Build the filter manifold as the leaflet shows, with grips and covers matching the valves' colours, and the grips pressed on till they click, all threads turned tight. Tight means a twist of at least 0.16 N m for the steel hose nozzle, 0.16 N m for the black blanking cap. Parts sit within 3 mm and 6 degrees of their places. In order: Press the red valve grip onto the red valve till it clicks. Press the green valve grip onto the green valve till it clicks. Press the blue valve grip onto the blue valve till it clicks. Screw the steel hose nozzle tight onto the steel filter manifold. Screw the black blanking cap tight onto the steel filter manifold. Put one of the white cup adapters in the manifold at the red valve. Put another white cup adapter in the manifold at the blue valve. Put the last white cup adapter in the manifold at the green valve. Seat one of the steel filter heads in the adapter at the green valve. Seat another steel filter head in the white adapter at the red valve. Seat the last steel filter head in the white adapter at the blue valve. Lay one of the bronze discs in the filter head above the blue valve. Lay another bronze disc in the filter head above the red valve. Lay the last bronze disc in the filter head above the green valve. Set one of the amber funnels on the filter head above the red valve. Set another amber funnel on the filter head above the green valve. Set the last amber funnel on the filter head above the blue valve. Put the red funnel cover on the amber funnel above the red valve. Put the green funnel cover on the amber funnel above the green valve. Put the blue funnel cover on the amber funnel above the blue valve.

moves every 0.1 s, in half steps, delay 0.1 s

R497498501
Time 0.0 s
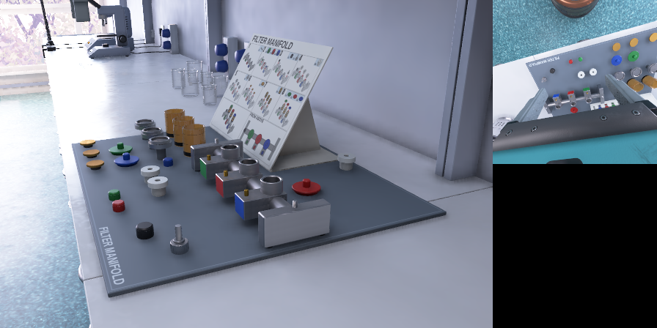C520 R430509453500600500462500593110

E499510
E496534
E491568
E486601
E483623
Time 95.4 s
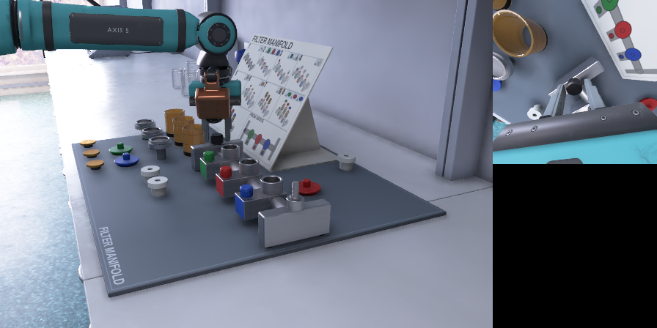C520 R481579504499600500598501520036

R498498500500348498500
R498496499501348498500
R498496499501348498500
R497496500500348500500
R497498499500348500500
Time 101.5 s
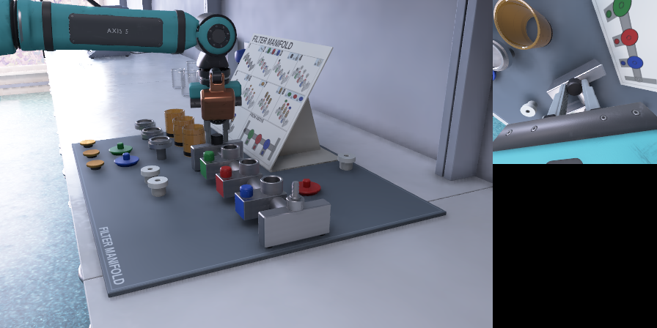C520 R481579504500600500599500512026

R500496500
R500496500500504500500
R500496500500514500500
R500496500500524500500
R500496500500522500500
hold
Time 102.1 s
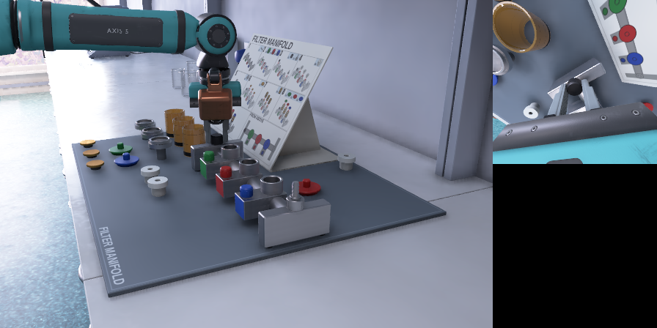C520 R481579504500600500600500503026

hold
hold
hold
R498498500500500500500
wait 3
R498498500500500500510
hold
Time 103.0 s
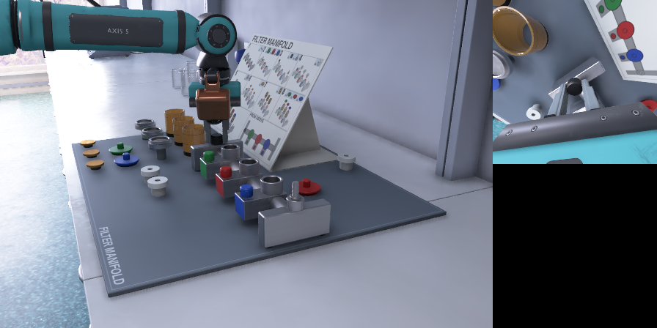C520 R481579504499600500600501502036

R498496500
R498476500500502498500
R498452498
R484438490500496498500
R464440478500486500517
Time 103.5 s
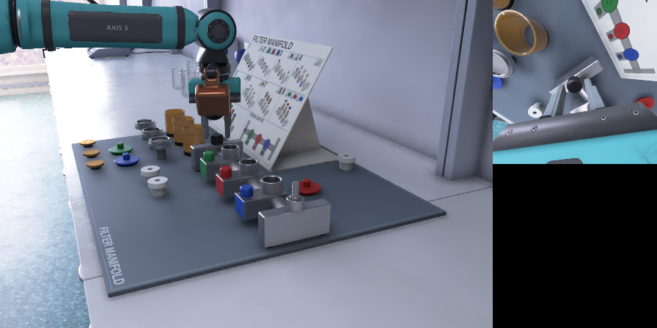C520 R480574504500600500600500501036

R437460461500472500500
R412482447500462500500
R396504436500456500500
R390522432500454500500
R389538432500452500500
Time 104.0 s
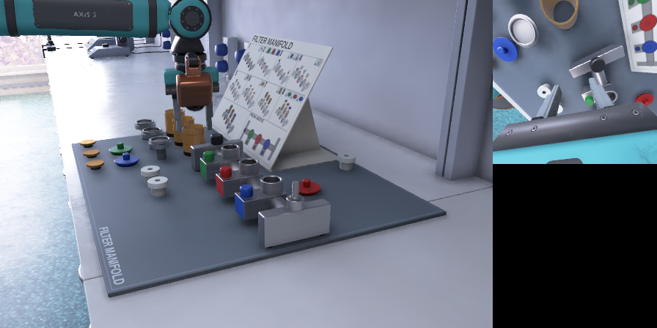C520 R465571494500600500597500525053

R391550435500452500500
R405556444500458500500
R424556454500468500500
R450544470500480500500
hold
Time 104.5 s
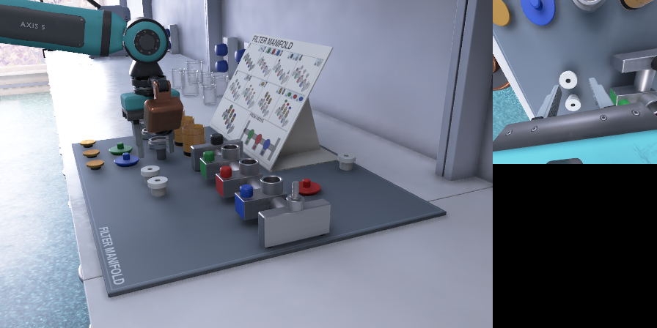C520 R447582483500600500587500549053

hold
hold
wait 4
R497500501
hold
hold
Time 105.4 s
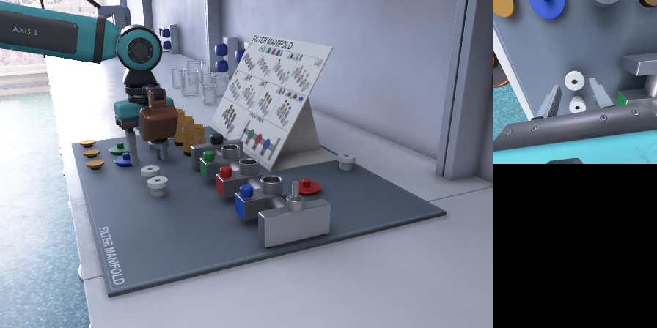C520 R446583483500600500586500551053

hold
R498512499
R498524499
R498532499
R500530500
R500520500
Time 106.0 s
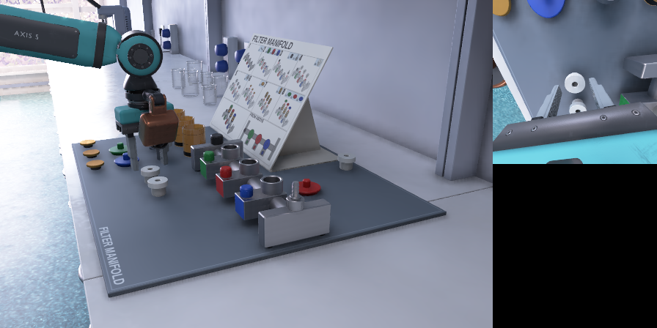C520 R446588483500600500586500551053

hold
hold
hold
R497498501500500500476
hold
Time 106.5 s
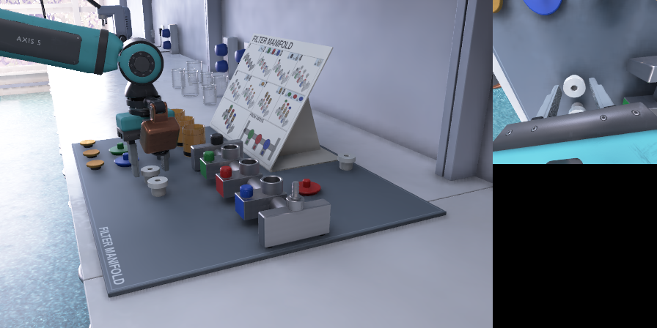C520 R446589483500600500586500551045

hold
hold
R498494499
R498482499
R498468499
R497470501
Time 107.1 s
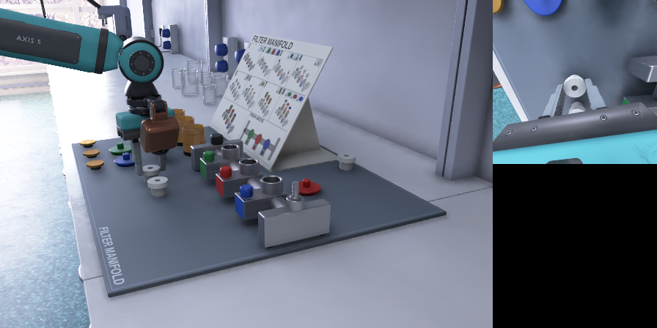C520 R446588483500600500586500551038

R497478501
hold
hold
hold
hold
R508470495498496499500
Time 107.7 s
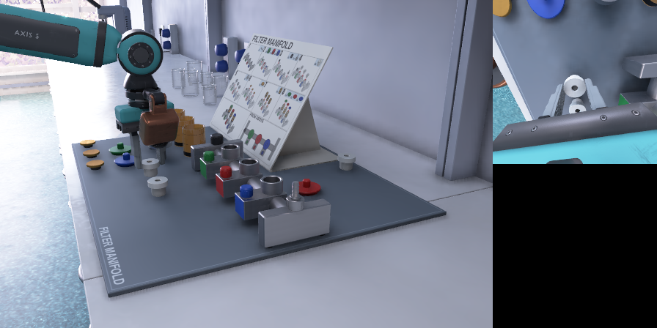C520 R446585483500600500586500551038

R522442490498492499500
R551418477500486500500
R579412466500478500500
R603422457499470502500
R619436450499466502500
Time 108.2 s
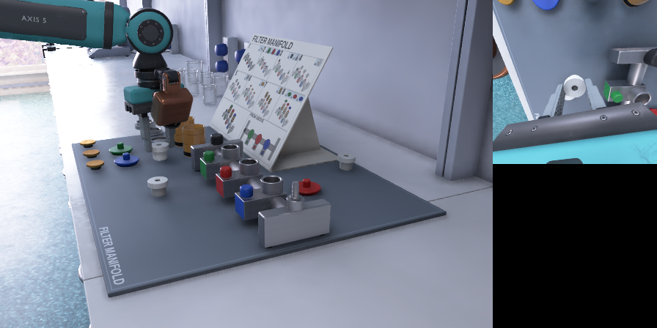C520 R457572478500600500580500560038

R627450447500464500500
R631460445500462500500
R633472445500462500500
R635482445499462499500
R628496448499462499500
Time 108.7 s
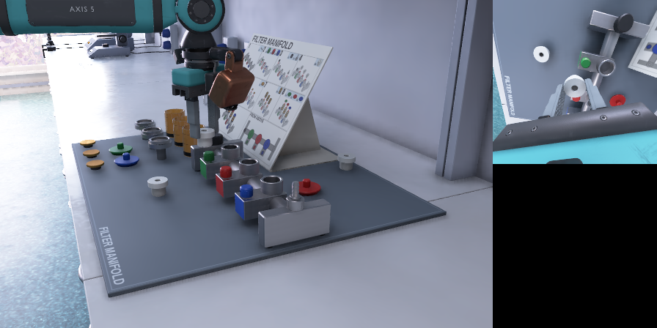C520 R483565468499600500563501578038

R615510451499466498500
R581522466502476499500
R548528478500486500500
R519522493
R504510500
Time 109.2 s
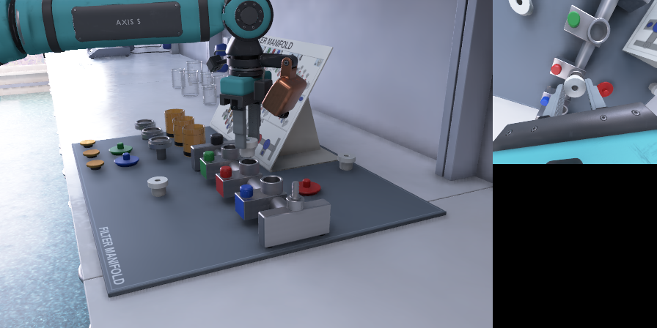C520 R499568461499600500549501587038

hold
hold
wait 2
R498500501
R498504501
R498508501
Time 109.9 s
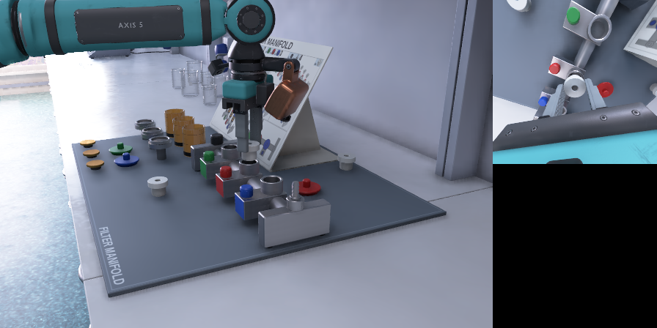C520 R499569461499600499549501587038

R498510501
R497510499501500497500
R496510500
R496510500
R498514501
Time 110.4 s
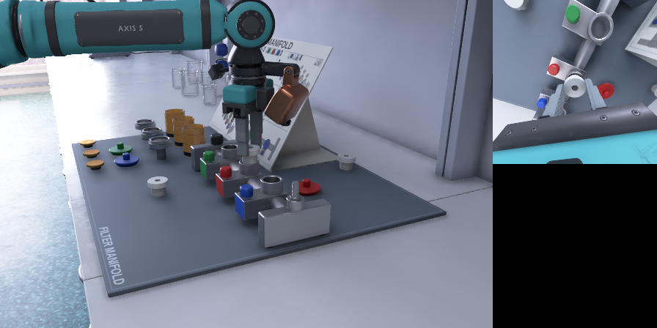C520 R499571462500600500549500587038

R500516500
R498512501
R497512499
R497512499
R497510499
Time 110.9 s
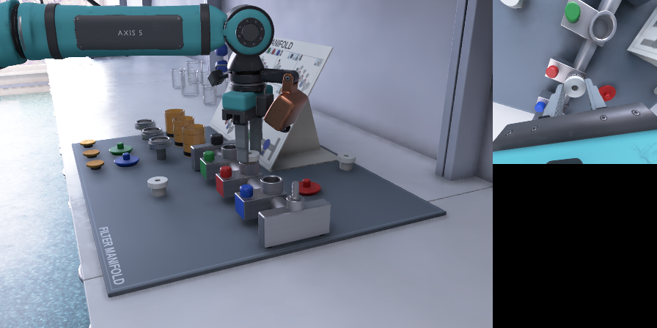C520 R499575462500600500549500587038

hold
hold
hold
R498496501500500500500
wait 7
R498496501500500500510
hold
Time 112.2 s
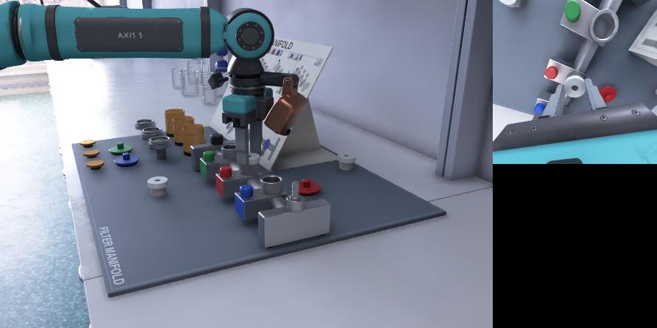C520 R499576462500600500549500587038

hold
hold
R496494500
R497480499497498499500
R501466497497496499500
R509458492498486501500
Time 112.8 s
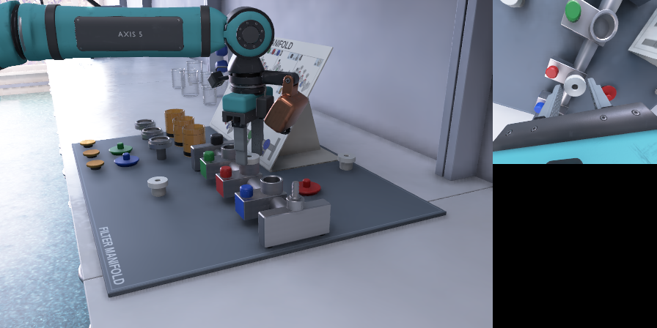C520 R499574461500600500548500587048

R517462486500476500505
R527468479500464500500
R532474473500456500500
R533476471500452500500
R536482470500452500500
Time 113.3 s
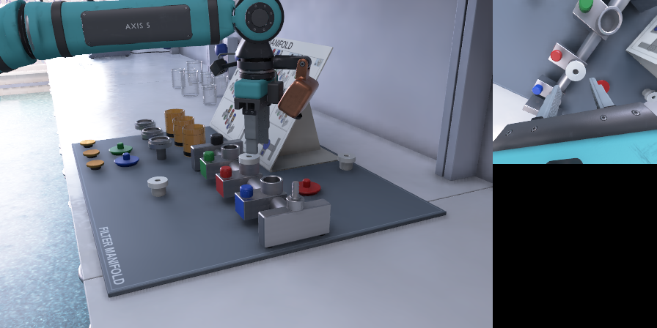C520 R504568457500600500527500596053

R537484471500452500500
R537486472500450500500
R538488470500450500500
R536490469500450500500
R536494470500452500500
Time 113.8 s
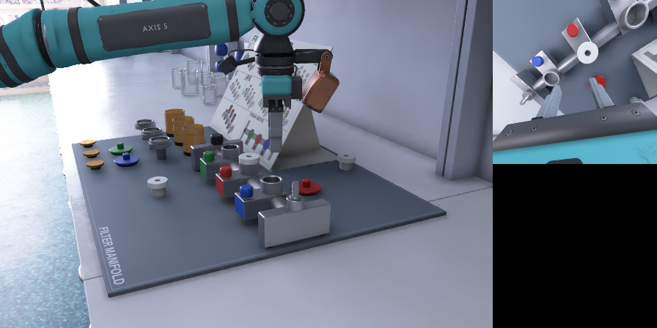C520 R512565451500600500494500600053

R534500472500454500500
R529508478500460500500
R524510482500468498500
R513508489
R506504494500490500500
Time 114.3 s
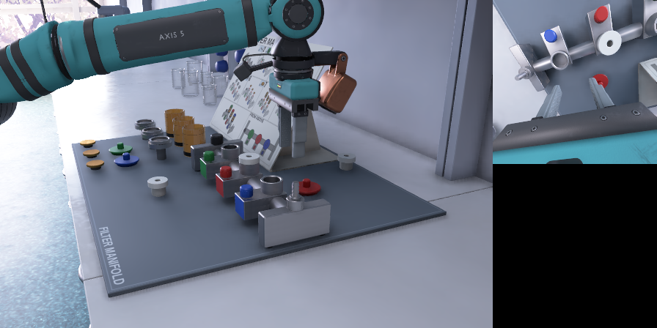C520 R518567447500600500468500595053

hold
R498498499
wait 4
R497496503
hold
R495496502
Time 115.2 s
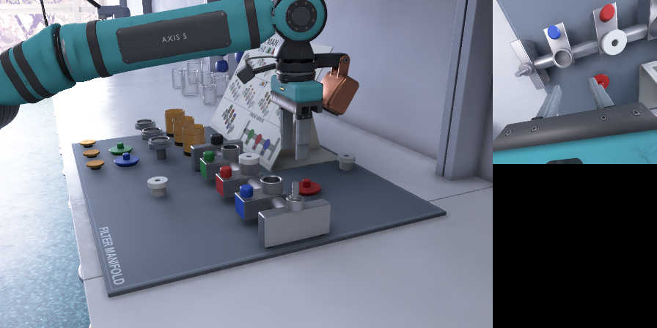C520 R519567446500600500467500594053

hold
hold
hold
hold
B504501500
B513502500
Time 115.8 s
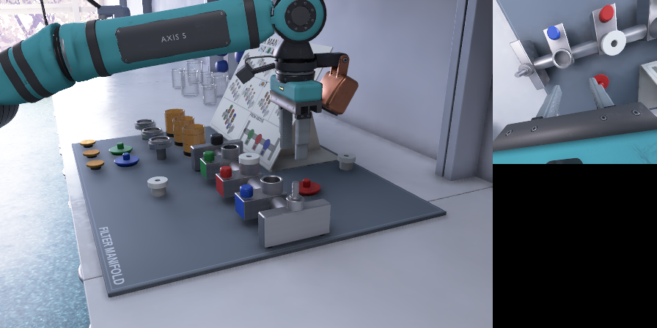C520 R518567446500600500467500594053

B525504500
B536505500
B545507500
B551508500
B552508500
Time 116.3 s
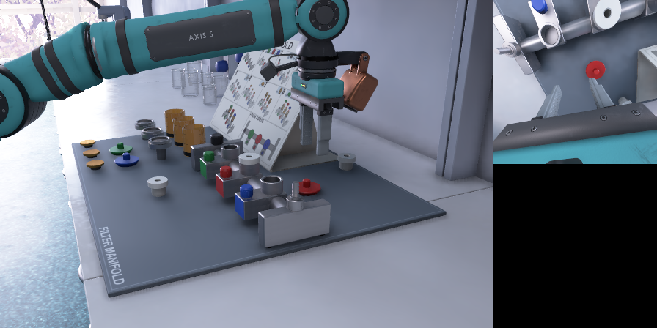C520 R535567457500600500467500594053

B550507500
B544507500
B535506499
B524504500
B512501500
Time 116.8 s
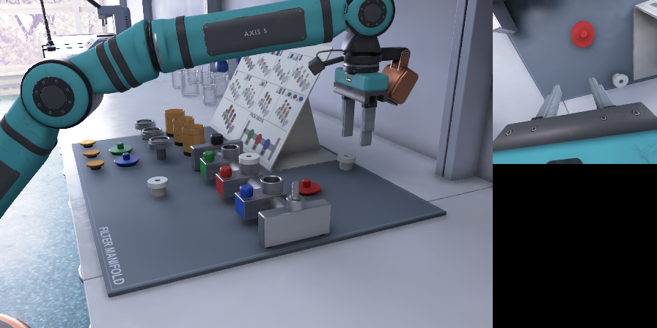C520 R552567466499600500467500594053

hold
hold
hold
hold
hold
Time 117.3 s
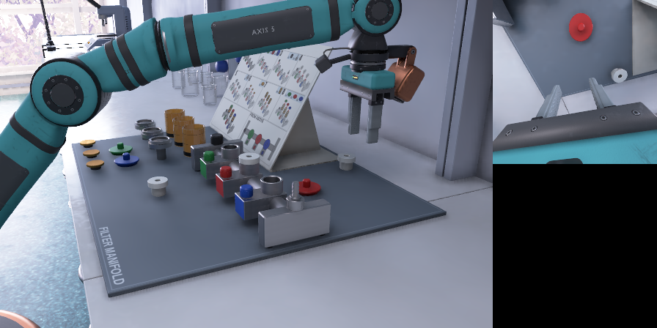C520 R554567467500600500467500594053

hold
R498488506500492500500
R500480513503482499500
R503478527503468497500
R508486540506458496500
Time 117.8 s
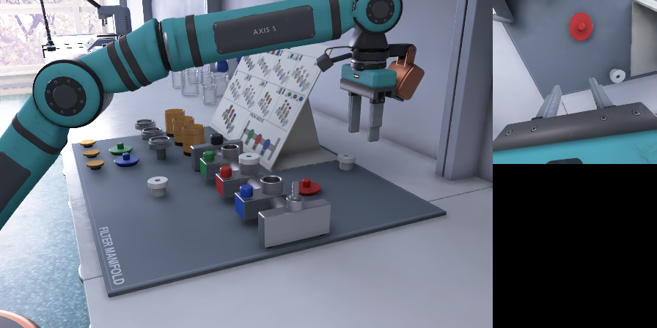C520 R554565469500600501460499592053

R514502557507452494500
R520520571510450494500
R523538586511448493500
R519550594511448491500
R513556595510450490500
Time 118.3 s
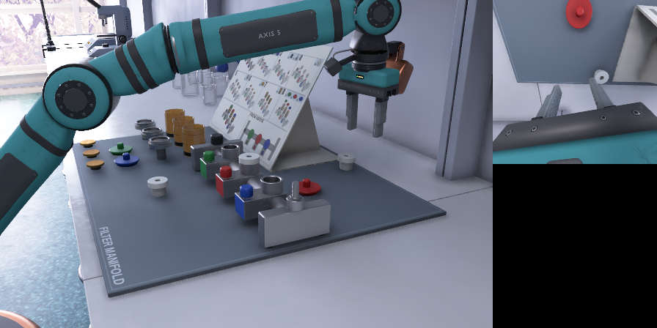C520 R558570482503600507431497573053

R500558593510450490500
R485552581509450489500
R473546568508450488500
R466538550508458490500
R468530533505466492500
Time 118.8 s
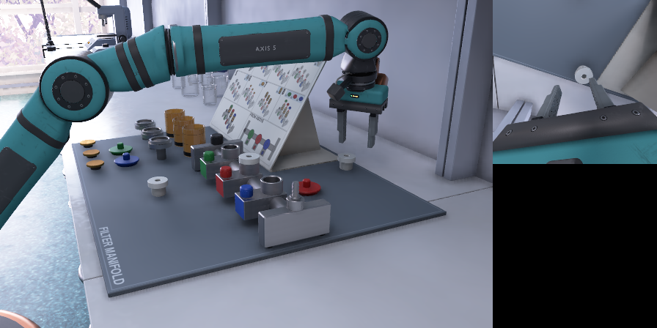C520 R556581497506599514411499545053

R477520516502478495500
hold
hold
hold
hold
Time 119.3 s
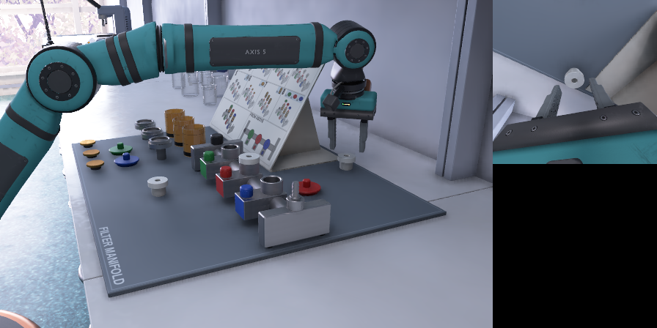C520 R554584499507599516407500537053

R496508501
R496520501
R498530501
R498530501
R498520501
hold
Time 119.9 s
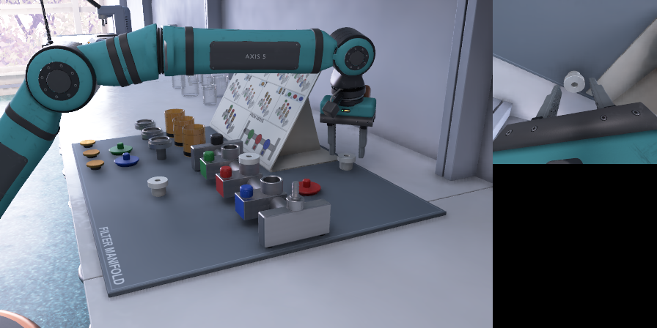C520 R554588499506599516407500537053

hold
hold
R498498501500500500476
hold
hold
hold
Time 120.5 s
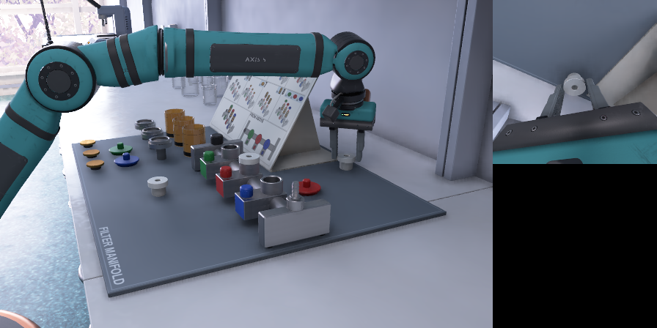C520 R554589499506599516407500537039

R496488501
R496474501
R496466501
hold
hold
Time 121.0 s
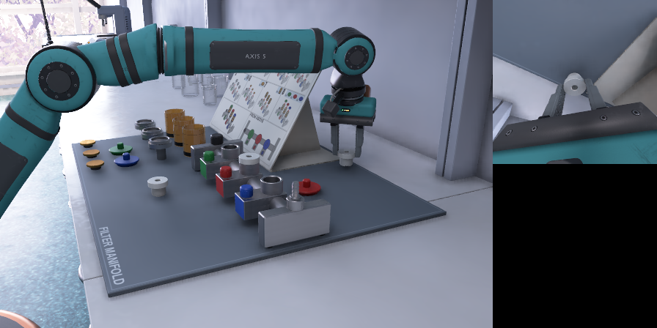C520 R553585500507599516407500537039

R498494501
hold
hold
R504484483500508500500
R506472461501516502500
R498460430501524502500
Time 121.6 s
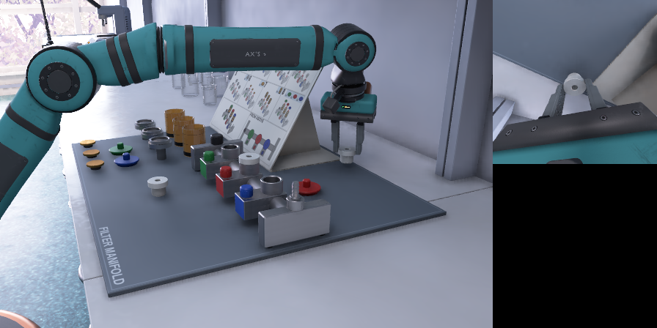C520 R554583496507599516409500541039

R480452404500530500500
R456450393500530500500
R435448389499530498500
R420450394497526499500
R410454399497522499500
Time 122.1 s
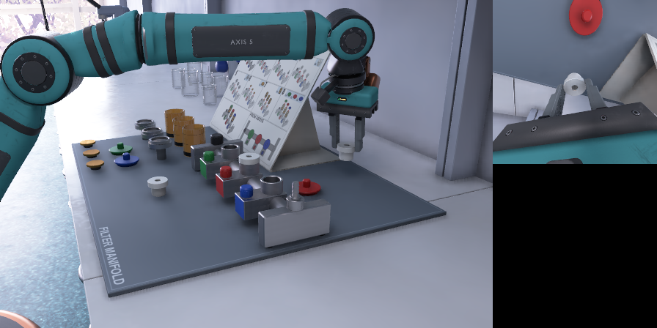C520 R546575478509598515418499557039

R404456403497520499500
R400460405499520498500
R397464406499520498500
R396466404500520500500
R396472405500520500500
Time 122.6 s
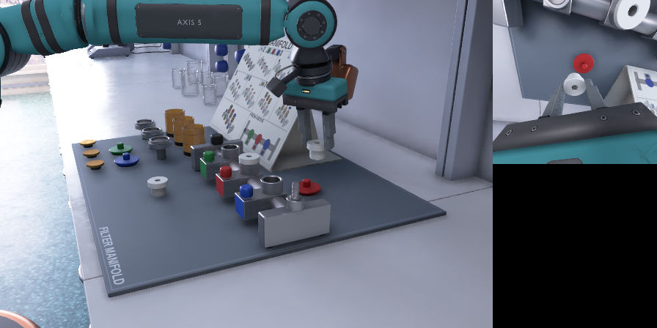C520 R526567457512598513427500569039

R398478404500522500500
R407488409500522500500
R418498418500522500500
R442510439499516501500
R465520464499510502500
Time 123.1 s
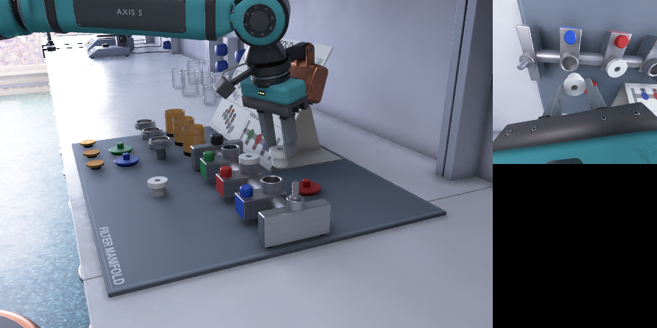C520 R511566441514598511437500577039

R483516483
hold
R496502499
hold
hold
hold
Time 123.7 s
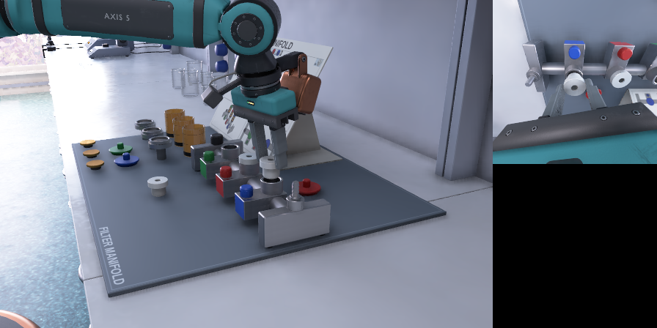C520 R509569439514598511438500579039

hold
R499500502
R499504502
R499508502
R499510502
R499512502
R497512500
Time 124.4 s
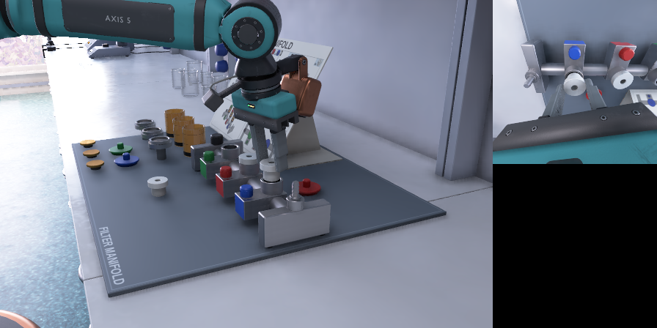C520 R509571439514598511438500579039

R497512500
R497510500
R497510500
R499512502
R499512502
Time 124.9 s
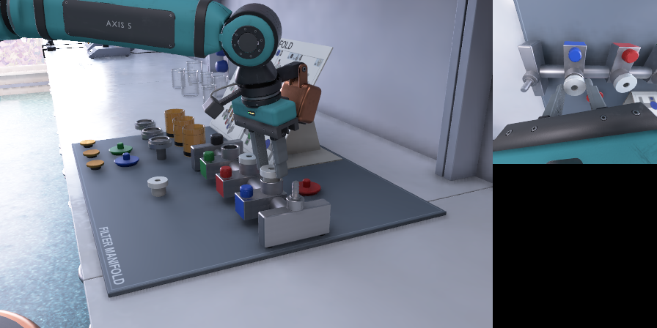C520 R509574439514598511438500579039

R499510502
R497506500
hold
hold
R497496500
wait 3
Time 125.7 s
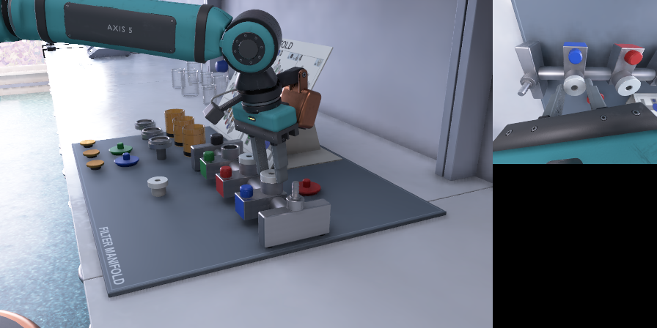C520 R509575439514598511438500579039

R499498502500500500510
hold
hold
hold
R496494502
R495478503
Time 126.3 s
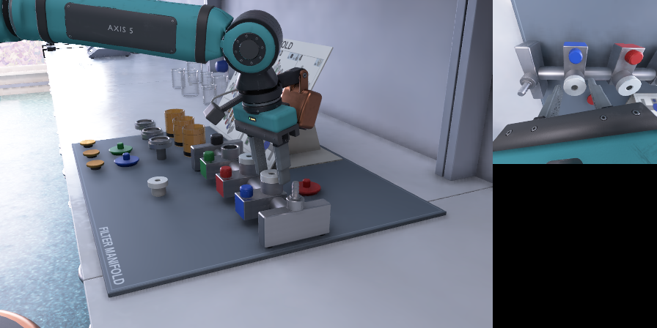C520 R509575439513599511438500579049

R491458505
R468446515499504502500
R438450530499508504505
R402466548497514508500
R378486561496516509500
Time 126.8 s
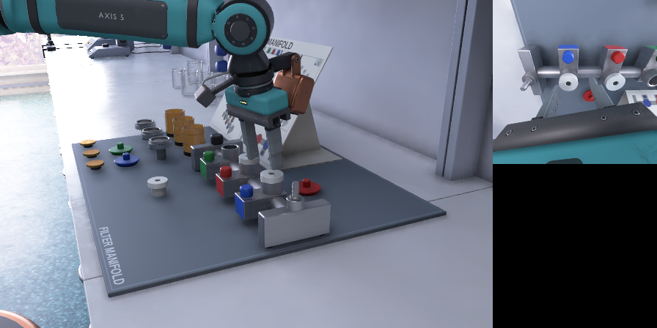C520 R502568443512599510441499581054

R365504565495518511500
R363518568495518511500
R362528567494518513500
R363536568493518512500
R365544567494518510500
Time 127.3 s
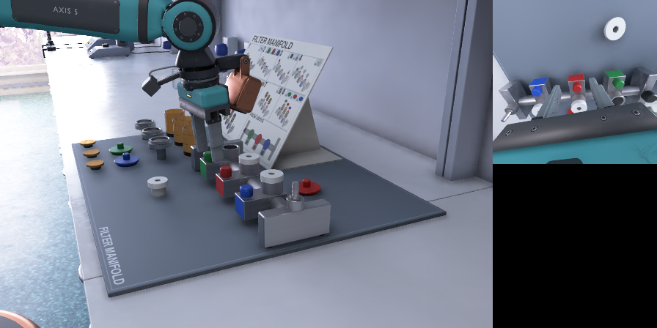C520 R473572457505600504452499588054

R367550566494516510500
R384554557495514509500
R406556545496512507500
R438544528497508505500
hold
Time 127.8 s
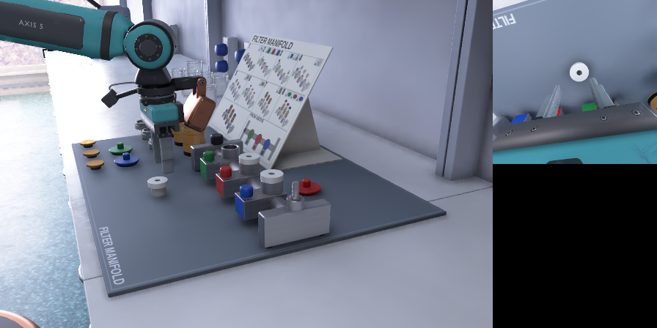C520 R455582466501600500460500592054

hold
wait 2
R497498501
hold
R497502501
R498514499
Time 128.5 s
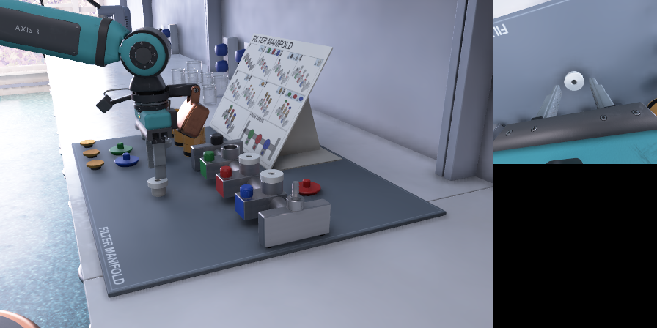C520 R453583467500600500460500592054

R498526499
R498532499
R498528499
hold
R498508499
